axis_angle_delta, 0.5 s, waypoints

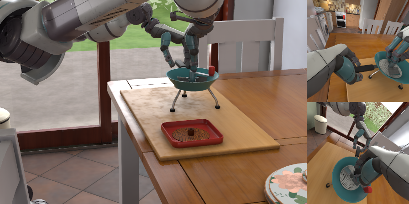R 664 -261 941, 0 -1 -100, 58 81 0, 21, tips 19 36 153, 33 76 154, 9 78 154. L 742 -99 902, -25 -56 -79, -91 41 0, 30, tips 21 -33 153, 30 -83 155, 6 -83 154. Camera -465 -1500 1406, 58 74 -34, 79 -61 1

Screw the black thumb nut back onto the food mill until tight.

right position: -0.1 0.1 -0.3; rotation: 0.00 -0.02 -1.00 22.0; gripper: 0.6; thumb: 0.4 2.1 -0.6; index: -0.1 -0.9 -0.3; middle: -0.1 -1.0 -0.4
left position: 0.0 0.0 0.0; gripper: 3.0; thumb: 0.0 -0.1 0.0; index: 0.0 0.0 0.0; middle: 0.0 0.0 0.0
